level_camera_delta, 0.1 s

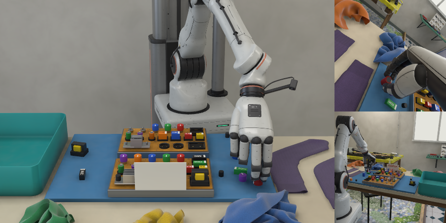R 235 633 1155, 0 100 0, -10 0 -99, 18, tips 21 46 177, 34 86 179, 9 86 179, -14 57 94, -30 55 84. Base. Camera 684, 0 37 93, 100 1 0

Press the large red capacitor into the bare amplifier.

R500501500500500500484t501512496i499494497m500495497r500500498l500500500 B500500500
